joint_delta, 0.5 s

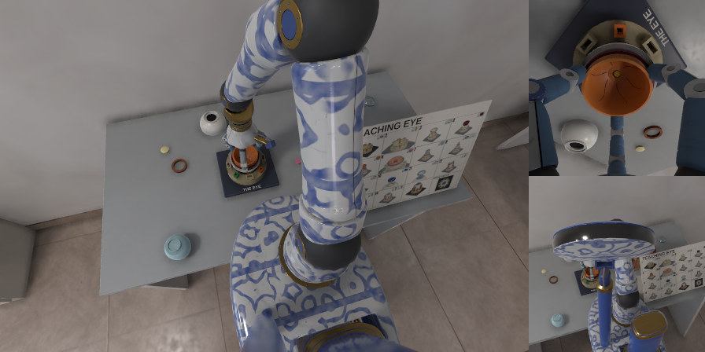R joints 0 23 17 127 -13 31 -80, 403 90 103, -1 0 -100, -28 96 0, 75, tips 0 -45 146, 40 23 147, -39 23 146. Torso joints 579. Base. Head -15 64. Camera 0 135 762, 42 -11 -90, -26 -97 0

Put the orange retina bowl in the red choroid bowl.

R499501499500499500502512t500493500i507504500m493504500 B500500500 E500500
